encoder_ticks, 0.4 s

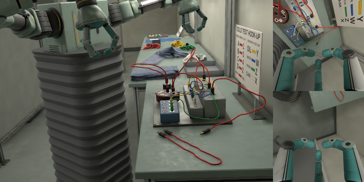R joints 106 56 -84 116 134 -121 111, 475 -290 414, 25 -4 -97, 95 -17 26, 22, tips 0 -19 133, 16 10 133, -16 10 132. L joints 109 57 -87 116 134 -119 -41, 473 293 413, 25 4 -97, 74 64 22, 22, tips 0 19 133, 17 -9 133, -16 -10 133. Torso joints 499. Base. Camera 1099 -871 561, -62 73 -29, 77 63 -8
3258,2689,1091,3365,3576,666,3310,22,0,-19,133,16,10,133,-16,10,132,3285,2694,1056,3369,3568,694,1584,22,0,19,133,17,-9,133,-16,-10,133,499,0,0,2048

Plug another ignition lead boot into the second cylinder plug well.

3258,2689,1091,3365,3576,666,3310,22,0,-19,133,16,9,132,-16,10,133,3285,2694,1056,3369,3568,694,1584,23,0,19,133,17,-9,133,-17,-10,133,499,2,17,1986
